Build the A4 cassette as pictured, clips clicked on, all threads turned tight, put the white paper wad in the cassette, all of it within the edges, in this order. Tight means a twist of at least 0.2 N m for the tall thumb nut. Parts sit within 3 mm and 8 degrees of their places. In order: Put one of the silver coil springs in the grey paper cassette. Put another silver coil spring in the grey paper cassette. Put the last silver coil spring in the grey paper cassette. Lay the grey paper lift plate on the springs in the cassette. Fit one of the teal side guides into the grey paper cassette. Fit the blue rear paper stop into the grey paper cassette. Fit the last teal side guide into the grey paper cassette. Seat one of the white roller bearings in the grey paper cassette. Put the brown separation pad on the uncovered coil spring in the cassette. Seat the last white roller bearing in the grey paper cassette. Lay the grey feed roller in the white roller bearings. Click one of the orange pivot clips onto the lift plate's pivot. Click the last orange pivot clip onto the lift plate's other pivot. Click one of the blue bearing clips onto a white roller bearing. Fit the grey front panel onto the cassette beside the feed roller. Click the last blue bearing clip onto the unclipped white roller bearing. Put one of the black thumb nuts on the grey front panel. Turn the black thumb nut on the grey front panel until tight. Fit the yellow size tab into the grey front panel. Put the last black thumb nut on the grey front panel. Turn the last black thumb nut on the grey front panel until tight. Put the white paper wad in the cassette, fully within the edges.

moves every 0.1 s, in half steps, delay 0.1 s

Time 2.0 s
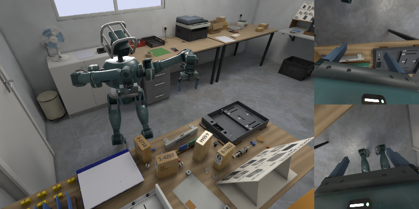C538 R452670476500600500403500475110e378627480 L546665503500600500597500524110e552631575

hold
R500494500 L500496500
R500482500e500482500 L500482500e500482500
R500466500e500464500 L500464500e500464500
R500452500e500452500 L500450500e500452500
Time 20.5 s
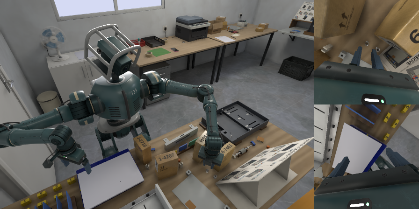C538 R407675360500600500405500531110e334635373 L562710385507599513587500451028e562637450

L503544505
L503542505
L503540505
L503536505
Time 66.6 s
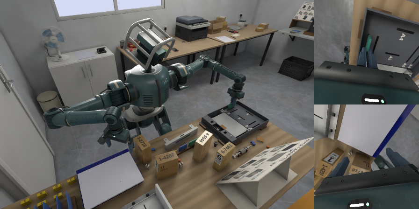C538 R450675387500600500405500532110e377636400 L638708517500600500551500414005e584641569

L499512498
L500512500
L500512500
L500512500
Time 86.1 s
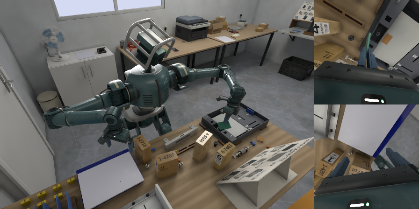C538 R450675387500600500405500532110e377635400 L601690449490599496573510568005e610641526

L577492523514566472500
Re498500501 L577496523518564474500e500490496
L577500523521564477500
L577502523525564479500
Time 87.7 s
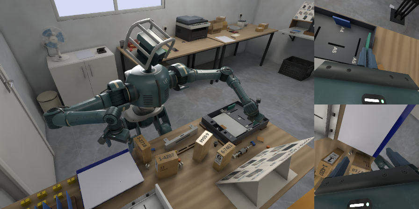C538 R450675387500600500405500532110e377636400 L661704467558574534553498415005e611643518

Le500504496
L500502500500502500500
L500502500
L500502500
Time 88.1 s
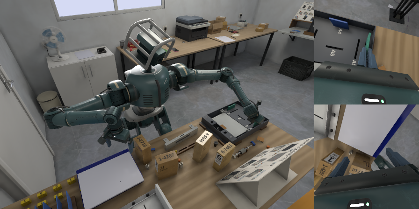C538 R450675387500600500405500532110e377636400 L662706467559573534551500414005e611644518

hold
hold
L500502500
L501506502
L501510502501500502500
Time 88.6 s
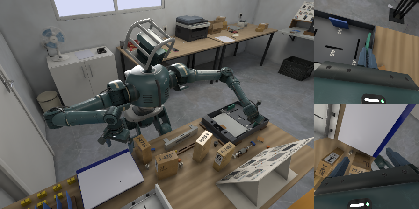C538 R450675387500600500405500532110e377636400 L663706467559573534551500414005e611644518

L501512502
L501512502
L501512502
L500512500
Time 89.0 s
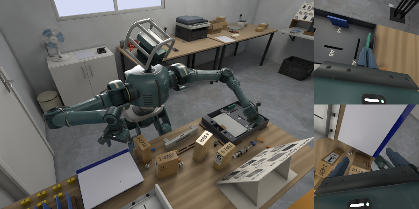C538 R450675387500600500405500532110e377636400 L663708468558574535551500414005e611644517

L500512500
L500514500
L500500500500500500500
L500500500499500503500
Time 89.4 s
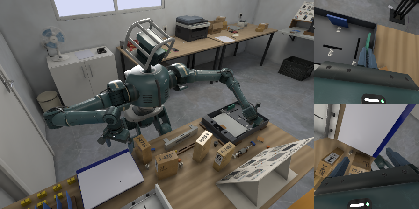C538 R449675387500600500405500532110e377636400 L663710467560572535551500414005e611645516

hold
hold
hold
hold
L501500502498500501500
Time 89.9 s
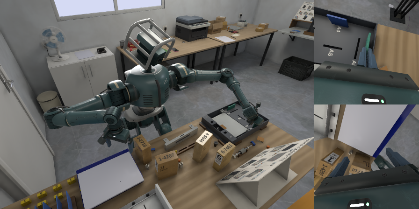C538 R450675387500600500405500532110e377636400 L663709467558573535551501414005e611645517

hold
L498500501497500502500
L498504501
L498508501
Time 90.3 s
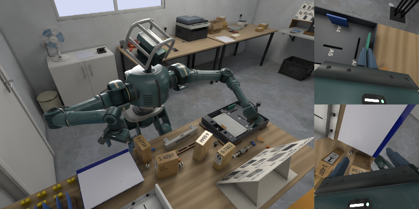C538 R450675387500600500405500532110e377636400 L663709468558574534551499414005e611645518

L498512501
L500512500
L501512502
L500512500
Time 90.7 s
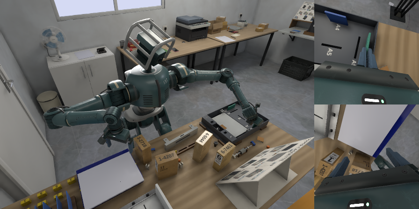C538 R450675387500600500405500532110e377636400 L663712468558575533551499414005e611645518

L498510501
L498510501
hold
L500500500
hold
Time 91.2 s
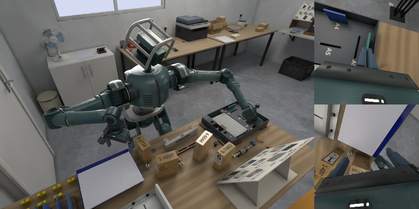C538 R449675387500600500405500532110e377636400 L663713468558574533551499414005e611646517

hold
hold
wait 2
R510508497506500499493 L499502503501500502510
R520516495511500496477 L498498501501500502508
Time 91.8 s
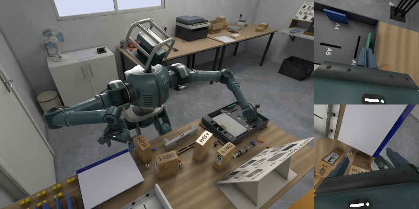C538 R450675387500600500405500532110e377636400 L663713468558574534551499414005e611646517

R534530490521498493500 L494482497500500500500
R543538487529498491469 L486462492498500501500
R551544485534500490500 L464442493498502508500
R555544483533500489470 L441434496497506515500
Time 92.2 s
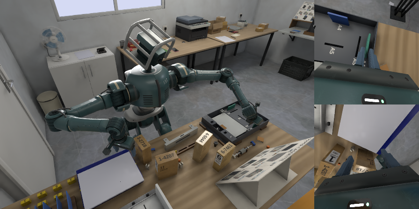C538 R457682385505598518405499531078e381635396 L660708467557575533551500414013e611645518

R555544483534498488500 L411440501496510525500
R553544484534498488471 L391452501493514532500
R553546484534500488500 L378456499492516534500
R549548484530500488486 L376458500492516534500
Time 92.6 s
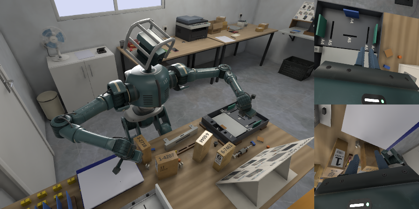C538 R469691382512590542404499530042e391636388 L641696467545586525543504410013e610641526

R535546489520500491500 L375458501490518535500
R518542495511500496500 L375458501490518535500
R506526499 L374456500487518535500
R502514499 L374456500487518535500
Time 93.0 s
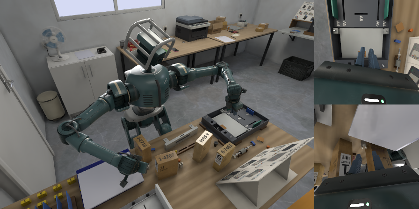C538 R475700380516583554404500529032e399640382 L615687467526596514529506405013e608640533

Re502494499 L376456500486518533500e497496506
L384458501487516530500
L408468499491514525500e496488505
R500500500 L436476499492510518500e497486502
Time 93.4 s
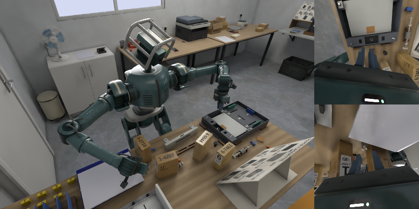C538 R475701380516583554404500529032e400640382 L589677467504600502515501401013e607638536

L465488499
hold
hold
L502500499501500502500
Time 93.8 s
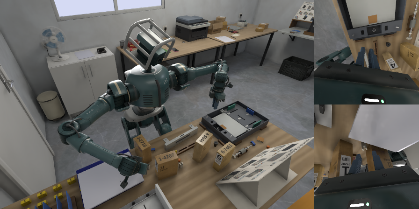C538 R475701380516583554404500530032e400640382 L585675467501600500514500401013e607637536

hold
L500500500
R500498500502500499497
R504490500506498499500
